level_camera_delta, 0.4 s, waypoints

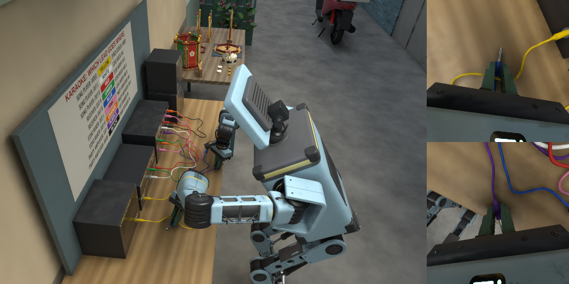R 68 1140 1302, -15 98 -11, -60 0 80, 13. L -121 1135 929, -38 79 -48, -78 0 62, 13. Base. Camera 1934, 2 60 80, 100 -4 0

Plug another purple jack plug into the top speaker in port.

R501487510500500500487 L500501500499500499488 B500500500
